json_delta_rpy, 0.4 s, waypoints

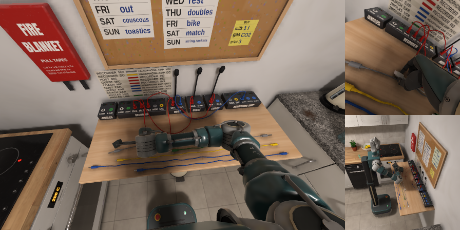R 435 104 941, 1 17 -99, 100 -1 1, 4, tips 15 36 123, 15 66 125, 6 43 74, -10 40 66, -21 39 60. Base. Head -7 52. Camera 128 -11 1537, 62 -7 -78, -12 -99 0

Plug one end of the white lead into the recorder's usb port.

{"arm": {"position": {"x": -0.8, "y": 0.3, "z": -1.3}, "grip": 0.13, "thumb": {"thumb_x": -0.3, "thumb_y": -8.9, "thumb_z": 1.2}, "index": {"index_x": -0.3, "index_y": -0.4, "index_z": -0.4}, "middle": {"middle_x": -0.4, "middle_y": 0.2, "middle_z": -0.6}, "ring": {"ring_x": -0.1, "ring_y": 0.2, "ring_z": -0.8}, "little": {"little_x": 0.3, "little_y": 0.0, "little_z": 0.0}}, "base": {"forward": -0.2, "left": -0.1, "turn_left": 0.0}}
